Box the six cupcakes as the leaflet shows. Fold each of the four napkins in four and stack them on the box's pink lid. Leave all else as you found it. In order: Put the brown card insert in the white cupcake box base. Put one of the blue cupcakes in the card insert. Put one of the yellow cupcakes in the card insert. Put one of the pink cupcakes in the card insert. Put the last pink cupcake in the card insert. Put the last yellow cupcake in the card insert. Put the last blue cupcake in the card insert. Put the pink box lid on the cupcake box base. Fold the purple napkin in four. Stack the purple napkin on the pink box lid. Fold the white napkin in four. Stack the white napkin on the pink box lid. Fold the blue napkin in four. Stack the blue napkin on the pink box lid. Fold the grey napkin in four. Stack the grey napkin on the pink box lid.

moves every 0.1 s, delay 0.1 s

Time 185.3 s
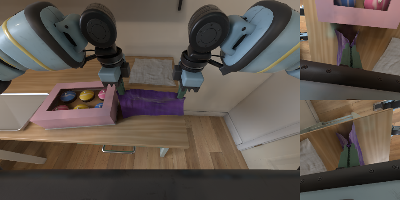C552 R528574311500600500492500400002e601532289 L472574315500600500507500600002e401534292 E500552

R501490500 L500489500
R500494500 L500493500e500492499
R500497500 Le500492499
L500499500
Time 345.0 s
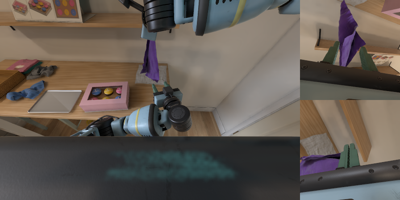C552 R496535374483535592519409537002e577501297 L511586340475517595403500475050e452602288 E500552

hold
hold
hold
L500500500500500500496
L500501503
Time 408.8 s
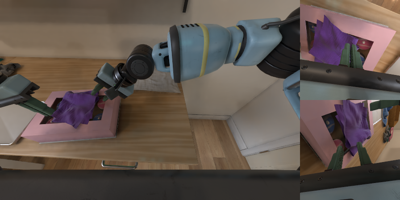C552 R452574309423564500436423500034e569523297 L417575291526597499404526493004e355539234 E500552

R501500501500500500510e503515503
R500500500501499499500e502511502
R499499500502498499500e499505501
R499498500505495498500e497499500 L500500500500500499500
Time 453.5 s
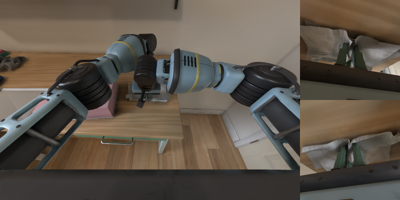C552 R496602332500595531400500500015e572549299 L496600347500595470600500501015e458548297 E500552

R500503500500500500494 L500503501500500499495
R500504500
hold
hold
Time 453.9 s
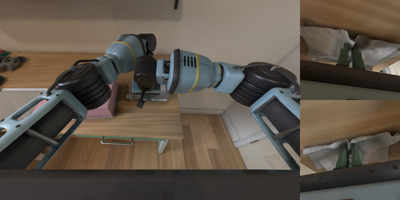C552 R496602332500595532400499500009e572549299 L496600348501595470600500500010e458548297 E500552

R500503500499500500497 L500504500500500500496
hold
R501504500499499499504 L500503501499500500503
R501504500
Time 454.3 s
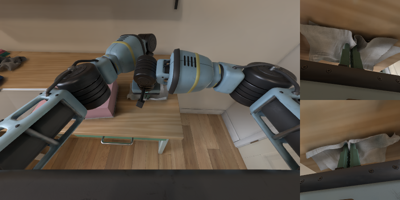C552 R496602332500595532400499500005e572549299 L496600347500595470600500500005e459548297 E500552

R501504500500500500495 L500503501500500500495
hold
hold
hold
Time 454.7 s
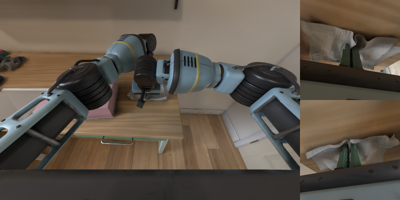C552 R496602332499595532400500500006e572549299 L496600348500595469600500500003e459548297 E500552

hold
L500504501
hold
R500503500
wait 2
R500503500499500500500
L500503501
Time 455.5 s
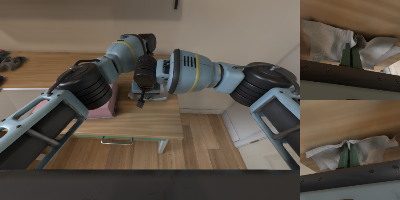C552 R496602332500595532400500500002e572549299 L496600348500595469600500500002e459548297 E500552

R500501500 L500501501
R500498499 L500498501
R500494499 L500494501
R500490499 L500490500
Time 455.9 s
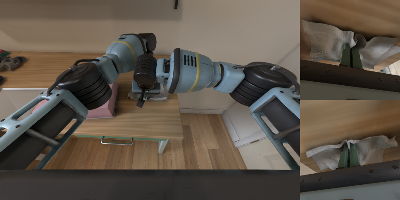C552 R496600331500595531400500500002e572548299 L496599347500595469600500500002e458547297 E500552

R500488499 L500488500
R500487500 L500487501
R500486500 L500487501
R500487500 L500487500
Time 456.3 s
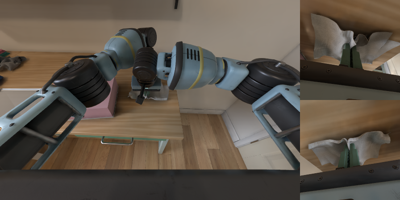C552 R496595332500595531400500500002e572545299 L496594347500595469600500500002e458544297 E500552

R500489499 L500488500
R500492500 L500491501
R500495500 L500495500
R500497500 L500497500
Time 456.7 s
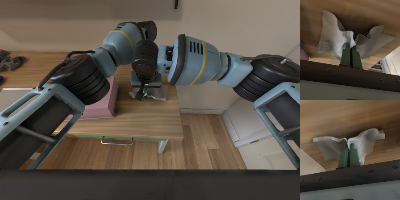C552 R496591332500595531400500500002e572544299 L496590347500595469600500500002e458542297 E500552

hold
hold
hold
R500498499 L500498500
R499494499500499500500 L499494500500499500500
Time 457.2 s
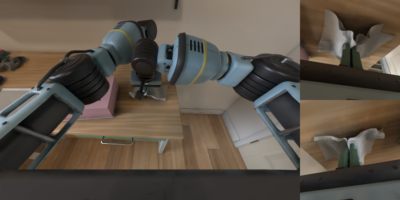C552 R496590332500595531400500500002e572543299 L496589347500595469600500500002e458542297 E500552

R498488498 L498489499
R498484497500499500500 L497484498500499500500
R497480497499498500500 L496480498500498501500
R497477497499497499500e496484500 L496477498
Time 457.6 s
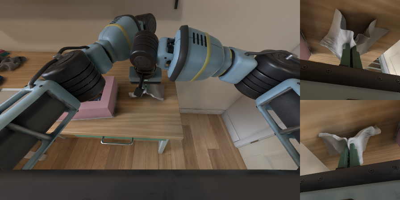C552 R495584331499595531400500498002e571540299 L495583346501595469600500503002e455540298 E500552

R497476497 L495476497500498500500
R497477497500497500500 L495476497500497500500
R497478497500494500500 L494478497500495500500
R498479498500491500500 L494480497500492500500
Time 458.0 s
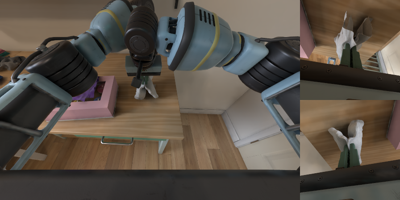C552 R494573330498595531400500492002e570534299 L492572345502595469600500508002e450535298 E500552

R498481498500487500500 L493482498500489500500
R498481499500485500500 L492483498500487500500e481490502
R498482499500485500500 L492484498500486501500e478487499
R499482499500485500500 L492484498500486500500e479486500
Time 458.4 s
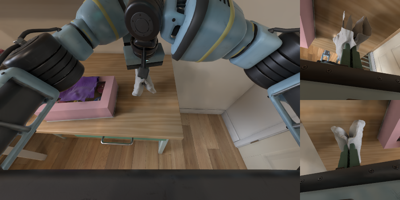C552 R493565329491595530404500471002e571530298 L489565344507595471597500526002e442531299 E500552

R500484500500484500500 L492485498500487500500e482490500
R500483502500484500500 L493485499500487500500
R501486503500485500500 L494487499500486500500
R501487504500485500500e502499500 L495487500500485500500e485486497
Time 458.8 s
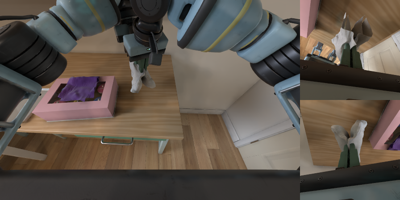C552 R493558330485595527414500450002e573528298 L486559343514595473589500545002e434528299 E500552

R501487505500485500500e502496499 L495487500500485500500
R502488505500485500500e504494498 L495487500500485500500
R502488506500485500500 L495488501500485500500
R503491507500485500500 L496490502499485500500
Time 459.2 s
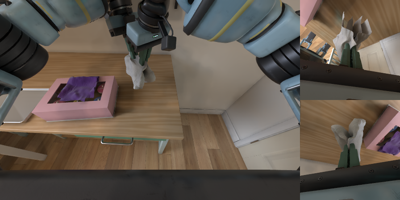C552 R494552332479595522428500431002e574526297 L484553343519595477576500565002e428523297 E500552

R503491508501486500500 L497489502500485500500
R503493507501486500500 L498491501500485500500
R503494508500486500500 L498492502500485500500
R503495509500486500500 L499494503500484500500
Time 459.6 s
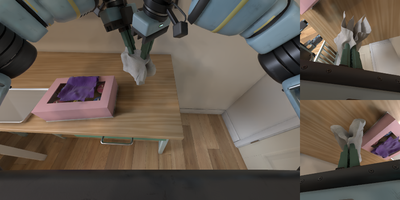C552 R495549336474595517444500417002e574526297 L483549344525595482559500580002e424521296 E500552

R503495508500486500500 L500495503500484500500
R503495508500486500500 L500495503500485500500
R503496509500486500500 L500495502500485500500e493493498
R504496509501486500500 L501495502500484500500
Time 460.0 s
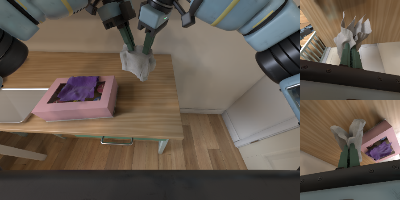C552 R496547339471595511463499407002e572526297 L483547345528595488539500592002e421520296 E500552

R504496509501486500500 L501496502500484500500
R504497509500486499500 L502497502499485500500
R504497509500485499500 L502497502500485500500
R503497509501485500500 L502497502500485501500
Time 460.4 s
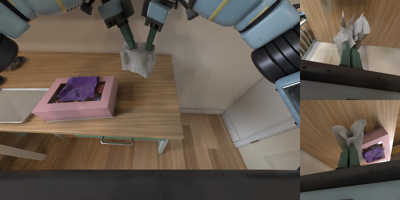C552 R498546343470595504485500401002e569526298 L484545346530595495516500599002e418519295 E500552

R503498508501487500500 L502498502500486500500
R503499507500489500500 L502498501500488500500
R503499505500492500500 L501499501500492500500
R502499503500495500500 L501499501500495500500
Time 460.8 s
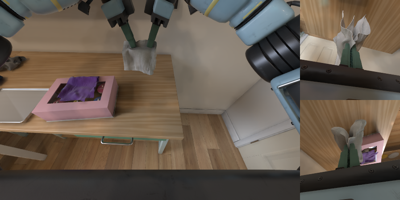C552 R499545346469595499502500400002e566525298 L484545346531595501498500600002e417518294 E500552

hold
R500500501
hold
R500500500
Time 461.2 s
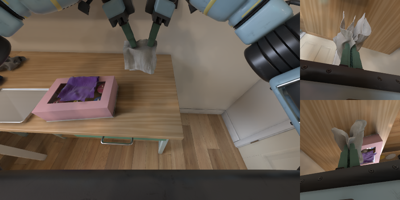C552 R499545347469595499504500400002e565525298 L485545346531595501496500600002e417518294 E500552

hold
hold
hold
hold
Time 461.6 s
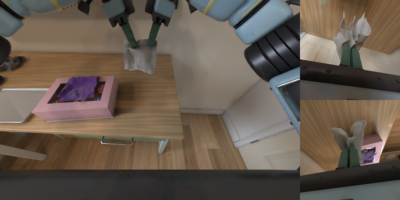C552 R499545347469595499504500400002e565525298 L485545346531595501496500600002e417518294 E500552

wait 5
B500501500
B500504500
B500508500
B500512500
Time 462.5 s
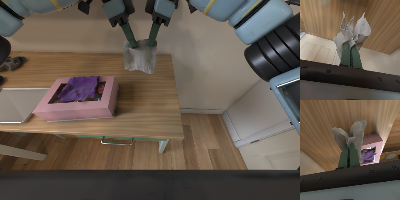C552 R499545347469595499503500400002e565525298 L485545346531595501496500600002e417518294 E500552

B500516500
B500520500
B500524500
B500527500
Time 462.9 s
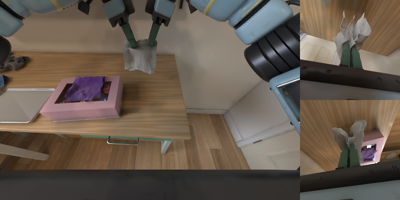C552 R499545347469595499503500400002e565525298 L485545346531595501496500600002e417518294 E500552

B500530500
B500533500
B500535500
B500536500
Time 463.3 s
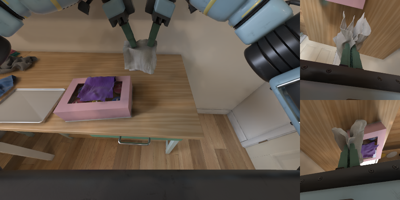C552 R499545347469595499503500400002e565525298 L485545346531595501496500600002e417518294 E500552

B500536501
B500537501
B500537500
B500537500
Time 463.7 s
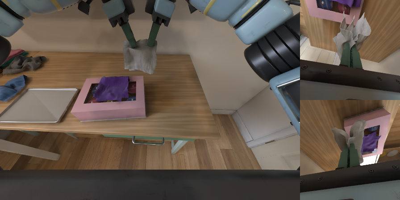C552 R499545347469595499503500400002e565525298 L485545346531595501496500600002e417518294 E500552

B500536500
B500535500
B500532500
B500530500
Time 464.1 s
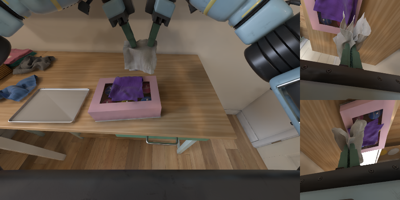C552 R499545347469595499503500400002e566525298 L485545346531595501496500600002e417518294 E500552

B500527500
B500524500
B500520500
B500516500
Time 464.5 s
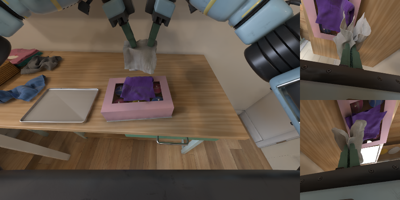C552 R500545347469595499503500400002e566525298 L485545346531595501496500600002e417518294 E500552

R501500500 B500512500
B500508500
B500504500
hold
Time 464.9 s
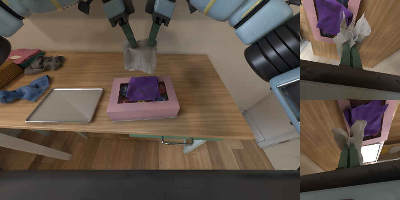C552 R499545347469595499503500400002e566525298 L485545346531595501496500600002e417518294 E500552

hold
hold
hold
R500500500501500500500 L499500500501500500500
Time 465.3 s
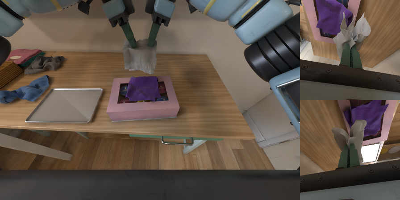C552 R499545347469595499503500400002e565525298 L485545346531595501496500600002e417518294 E500552

R500501500503500500500 L500501500503500500500
R500501500505500500500 L500501500505500500500
R500502500507500500500 L499502500507499500500
R500502499509499500500 L499502500509499500500
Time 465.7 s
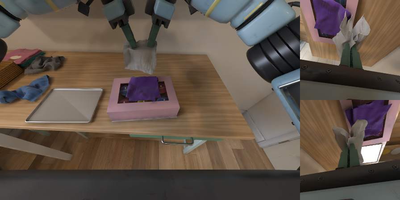C552 R499545347469595506503507400002e569526298 L484545346531595508496493600002e414518293 E500552

R500502499510499500500 L499502499510500500500
R500502499511500500500 L500502499511499500500
R500503499511500500500 L499502500511499500500
R500502500510500500500 L499502500511500500500
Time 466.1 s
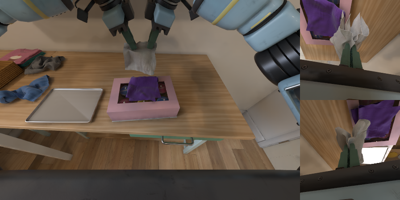C552 R499546346469593521504523403002e575528297 L484546346531592523496477597002e407519291 E500552

R500502500510500500500 L499502500511500500500
R500502499511499500500 L499502499510499500500
R501502499511499500500 L499502499510499499500e488498494
R501501500509500500500 L499501500510499500500
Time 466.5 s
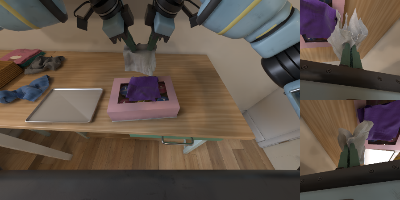C552 R499547346469588535505538408002e580530297 L484547345531587538495462592002e402519289 E500552

R500501500508500499500 L499501500508499500500
R500501500506500499500 L499501500506500500500
R500501500503500500500
L500501500501500500500
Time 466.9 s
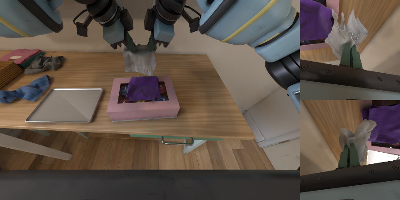C552 R499548346469585543505546412002e582531296 L484548345532583545495454588002e399519288 E500552

hold
L499500500
hold
hold
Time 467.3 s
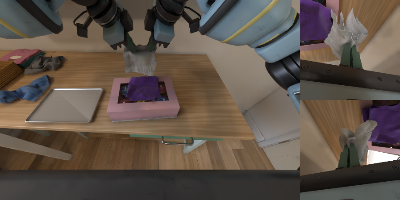C552 R499548346469585543505546412002e582531296 L484548345532583546495453588002e399519288 E500552

hold
hold
hold
hold
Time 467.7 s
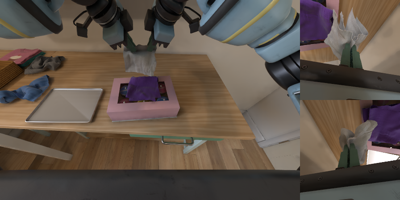C552 R499548346469585543505546412002e582531296 L484548345532583546495453588002e399519288 E500552

hold
hold
R501500501501500500500 L500500502
R502501503 L501501503501500501500
R504502506501500499500 L503502506
